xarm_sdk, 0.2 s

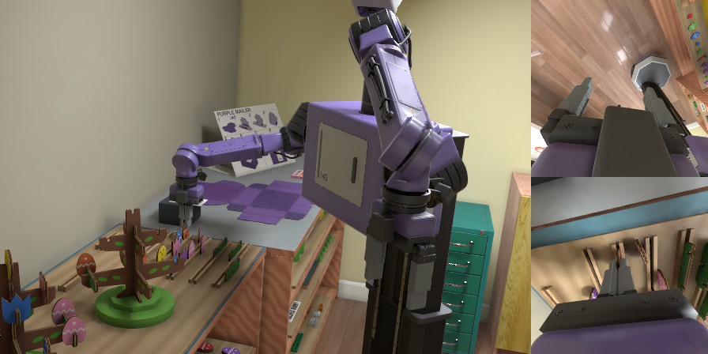R 266 -622 853, 0 0 -100, -75 66 0, 5. L 333 483 1149, 0 0 -100, 0 -100 0, 94. Base. Camera 922 1194 1560, -44 -86 -27, -90 44 6
right.set_servo_cartesian([266.1, -621.9, 852.6, 179.9, -0.3, -131.6])
right.set_gripper_position(49)
left.set_servo_cartesian([333.1, 483.0, 1149.4, -180.0, 0.0, 0.0])
left.set_gripper_position(850)
base.move(0.0, 0.0, 0.0)

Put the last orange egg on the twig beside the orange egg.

right.set_servo_cartesian([278.4, -613.0, 879.4, 179.9, -0.3, -129.6])
right.set_gripper_position(4)
left.set_servo_cartesian([333.0, 483.2, 1149.3, -180.0, 0.0, 0.0])
